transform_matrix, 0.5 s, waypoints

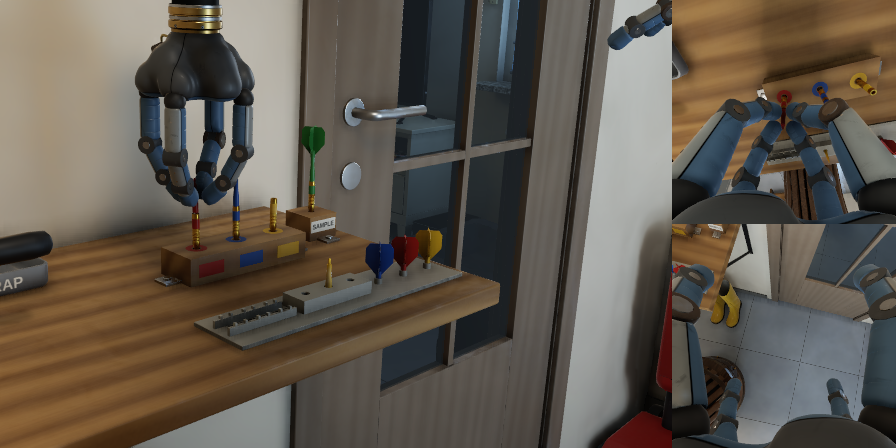R 591 -309 250, 56 31 -77, -5 -91 -40, 195, tips 0 -110 179, 109 0 179, 0 109 179, -109 0 179. L 719 290 109, 0 0 -100, 78 -62 -1, 15, tips 0 17 179, 17 0 179, 0 -18 179, -17 0 179. Base. Camera -262 566 363, 87 -41 -28, -41 -91 4
right matrix: 0.828 -0.053 0.558 0.591 -0.267 -0.913 0.309 -0.309 0.493 -0.405 -0.770 0.250; gripper: 0.195; thumb: 0.000 -0.110 0.179; index: 0.109 0.000 0.179; middle: 0.000 0.109 0.179; ring: -0.109 0.000 0.179
left matrix: 0.621 0.784 -0.005 0.719 0.784 -0.621 0.002 0.290 -0.001 -0.005 -1.000 0.109; gripper: 0.015; thumb: 0.000 0.017 0.179; index: 0.017 0.000 0.179; middle: 0.000 -0.018 0.179; ring: -0.017 0.000 0.179
base: 0.000 0.000 0.000

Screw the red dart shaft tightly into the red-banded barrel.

right matrix: 0.828 -0.053 0.558 0.591 -0.266 -0.913 0.308 -0.309 0.494 -0.404 -0.770 0.250
left matrix: 0.624 0.781 -0.004 0.719 0.781 -0.624 0.002 0.291 -0.001 -0.005 -1.000 0.109; gripper: 0.000; thumb: 0.000 0.007 0.179; index: 0.010 0.000 0.179; middle: 0.000 -0.009 0.179; ring: -0.008 0.000 0.179
